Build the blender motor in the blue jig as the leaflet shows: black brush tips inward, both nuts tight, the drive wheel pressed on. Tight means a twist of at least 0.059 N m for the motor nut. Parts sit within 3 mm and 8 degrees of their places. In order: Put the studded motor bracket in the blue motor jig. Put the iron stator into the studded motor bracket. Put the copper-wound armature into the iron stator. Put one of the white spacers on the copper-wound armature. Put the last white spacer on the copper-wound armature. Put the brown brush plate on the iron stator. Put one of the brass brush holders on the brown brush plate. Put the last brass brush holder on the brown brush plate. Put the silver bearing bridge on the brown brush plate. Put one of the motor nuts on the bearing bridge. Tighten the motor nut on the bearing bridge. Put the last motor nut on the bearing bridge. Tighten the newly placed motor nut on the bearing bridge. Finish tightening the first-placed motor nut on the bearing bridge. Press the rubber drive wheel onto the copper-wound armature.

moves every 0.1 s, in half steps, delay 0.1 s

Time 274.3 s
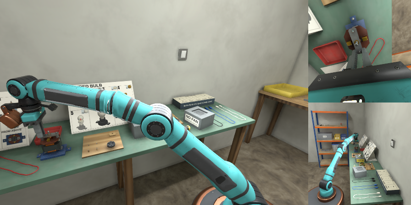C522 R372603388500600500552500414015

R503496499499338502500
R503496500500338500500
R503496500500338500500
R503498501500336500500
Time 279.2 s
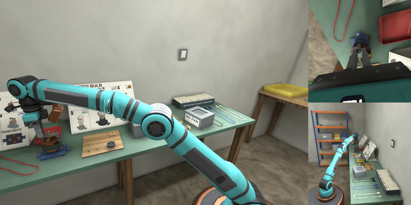C522 R372603389500600499444500583015

R503496500502338501500
R503496500500336500500
R503496501500336500500
R504496499500338500500
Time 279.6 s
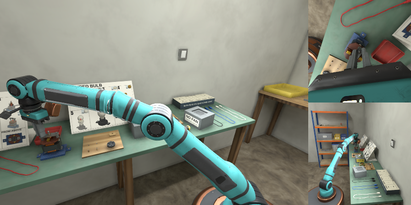C522 R372603389500600500401500515015

R504496500500338502500
R504496499500338502500
R503496499499338502500
R503496499500338500500
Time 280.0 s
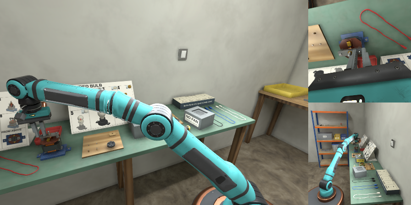C522 R372603389500600500416500445015

R503498500500338500500
R503498501500336500500
R503496501500336500500
R502496502500336502500
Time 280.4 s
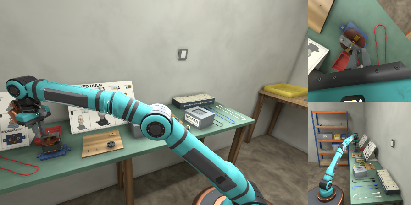C522 R372603388500600500494500400015

R504496500500338502500
R504496499499338502500
R504496500500338500500
R503496500500338500500
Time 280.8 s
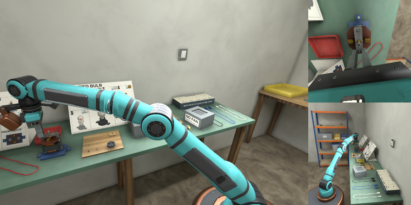C522 R372603389500600500562500422015

R503496500500338500500
R503496501500338500500
R502496499500338500500
R502496500500350500493
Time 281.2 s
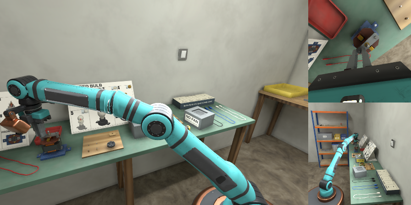C522 R372603389499600500600501493015

R502498498500392500500
hold
hold
R503498499500504500500
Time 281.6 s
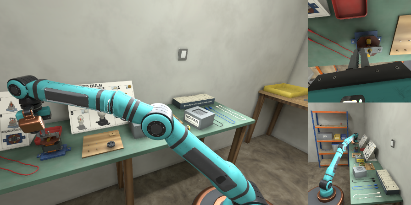C522 R372603389500600500584501554008

R503498499500552500500
R503498499500600500500
R503496499500636500500
R502496501500654500500
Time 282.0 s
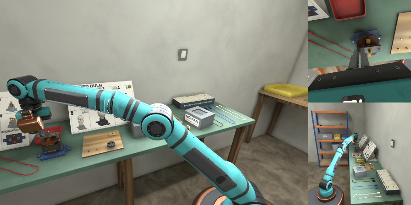C522 R372603389500600500591500541008

R502496500500660500500
R502496500500662500500
R502496500500662500500
R502496499501662502500
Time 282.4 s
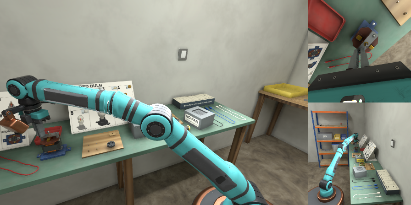C522 R372603389500600500593500464008

R503496501501662502500
R503496500501662501500
R503496499499662502500
R503496499499662502500
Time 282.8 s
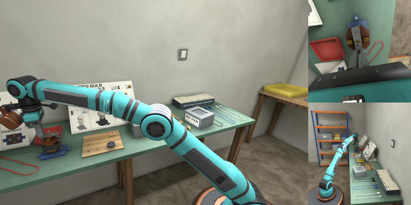C522 R372603389500600500536500407008

R502496500500662502500
R502496500500662500500
R502496500500664500500
R502496499500664500500
